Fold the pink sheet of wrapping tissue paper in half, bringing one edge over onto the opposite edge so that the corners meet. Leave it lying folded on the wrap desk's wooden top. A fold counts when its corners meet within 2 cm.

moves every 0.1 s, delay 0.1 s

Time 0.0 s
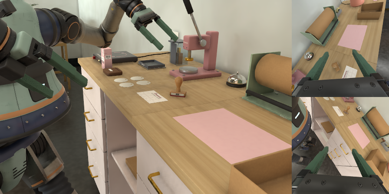C520 R461544379549567556587461470080e394552309 L521538479567564462439520424080e453542551

hold
Le502503498
Le505509496
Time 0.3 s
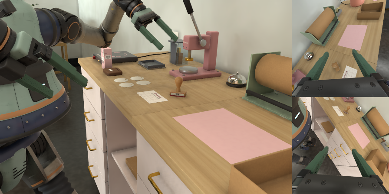C520 R461544379549567556587461470080e394552309 L521538479567564462439520423080e453542551

L500500501e508512493
Le509514492
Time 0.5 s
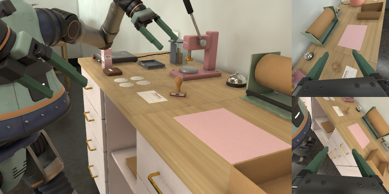C520 R461544379549567556587461470080e394552309 L521538479567564462438520424080e454544551

Le510514491
Le511515489
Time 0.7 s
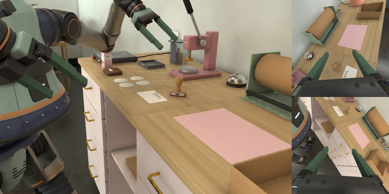C520 R461544379549567555587461470080e394552309 L521538479567564462438520424080e456547549

L500500501e512516487
L500500501500499500500e512515487
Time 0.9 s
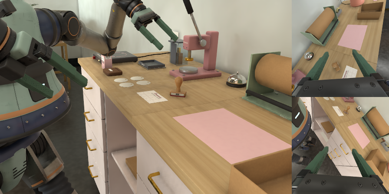C520 R461544379549567556587461470080e394552309 L521538479567564462438520424080e458551546

Le508510491
hold
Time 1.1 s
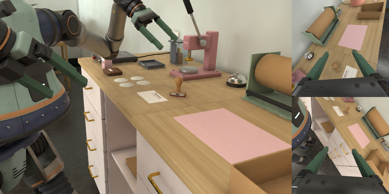C520 R461544379549567556587461470080e394552309 L521538479567564462439519423080e461554543

hold
R500500500511515513500 L510505495500501501500
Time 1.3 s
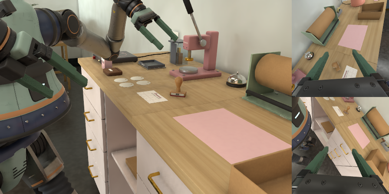C520 R461544379549567556587461470080e394552309 L521538479567564462439520423080e461555543

R500500500522531526500 L521511490
R500500500526536531500 L530516486501502502500
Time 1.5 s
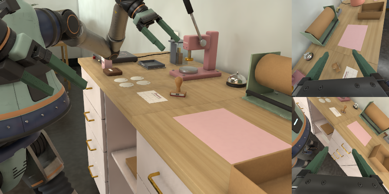C520 R461544379549567556585477453080e393551308 L523540478567564462438519424080e462554543

R500500500526536531500 L534520484502504503500
R500500500526537531500 L536523483502505504500e515481500
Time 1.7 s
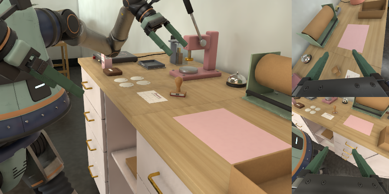C520 R461544379549567556571507430080e392549308 L530544474565566462436519425080e463551544

R500500500526537531500 L535525484502506505500e521492490
R500500500526536531500 L534527484503507506500e525503482
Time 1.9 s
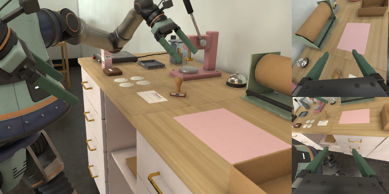C520 R461544379549567556544536418080e391548307 L538549470560569460432518428080e466547544

R503502499524534528496 L532529484503508507500e527510475
R514512496517526516500 L527530484503510508500
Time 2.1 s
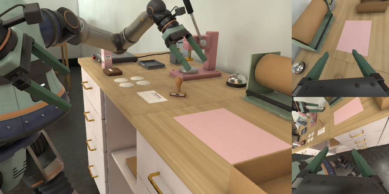C520 R461544379549567556511559420078e390546306 L545555467554573459428516433080e472547540

R527523493511517504495 L523532485504512510500
R535531492508514497500 L517531487504512510500
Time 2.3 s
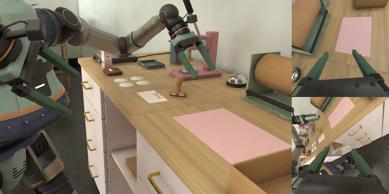C520 R466548378553565554492568427072e389546306 L550562463545578457421513440080e477550534

R539534491508515495495 L512529490503512509500
R540533491509515495500 L507525493502511508500
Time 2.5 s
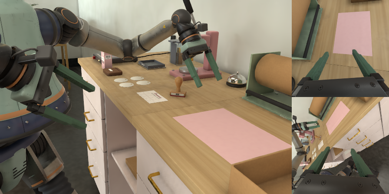C520 R474555376560560552486572432067e386551308 L554569460535582456415508448080e482551528

R539532491509516494495 L503520495502509507500
R537530492510516494500 L501514497502506505500
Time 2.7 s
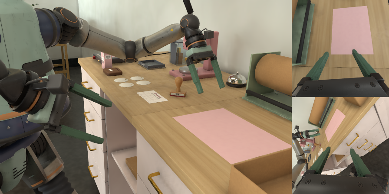C520 R483562373568554549482577439062e385557311 L555574459526585454411503455080e485552524

R534526493511515494495 L500509498501504503500
R533524494511515494500 L500505499
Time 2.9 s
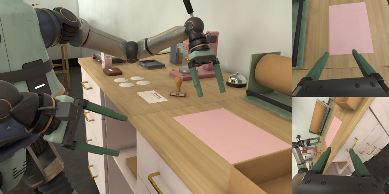C520 R490569372576548545479583448057e385563314 L555577458521586454409501459080e486552522

R530522495511514493495
R527519497512514493500
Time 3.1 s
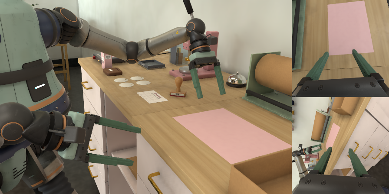C520 R497574370582541540477588458052e385571320 L555578458520587454408500460080e487552521

R525517497512514493494
R523514498512513493500
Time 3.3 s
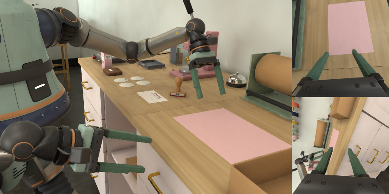C520 R503578370588533535478592468047e385578327 L555578458520587454408500460080e487552521

R520512499513512492497
R516509499512511493500
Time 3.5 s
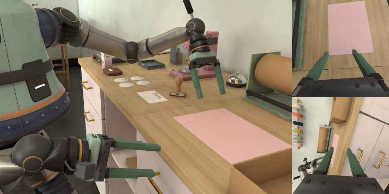C520 R508581369592524529481596479042e385584335 L555578458520587454408500460080e487552521

R511506500509509494500
R507503501507506495500
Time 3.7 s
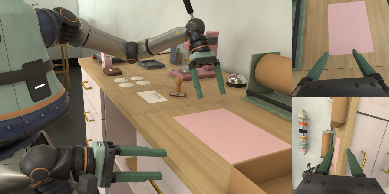C520 R511583369596517524485598489042e385589343 L555578458520587454408500460080e487552521

R505502500505504497500
hold
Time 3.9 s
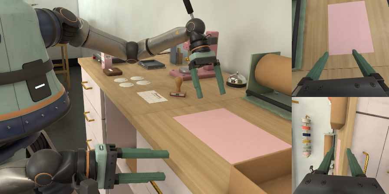C520 R512584369597513521488599494042e384592349 L555578458520587454408500460080e487552521

R501500500501501500497
R500500501500500500497
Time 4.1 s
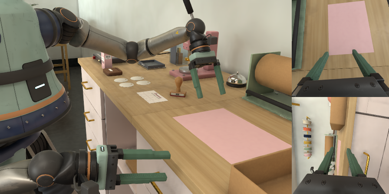C520 R512584369597512520489599495042e385592351 L555578458520587454408500460080e487552521

hold
hold
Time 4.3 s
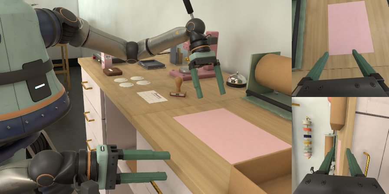C520 R512584370597512520489599495039e385592351 L555578458520587454408500460080e487552521

hold
R504504501501500498500 L500508497
R509508503502500497500e505502507 L500515494
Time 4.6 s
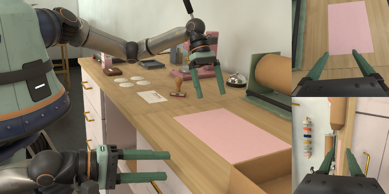C520 R512584370597512520489599495039e385592351 L555578458520587454408500460080e487552521

R512510503502501496500 L501520494
R512509503502501495500 L501522495500501500500
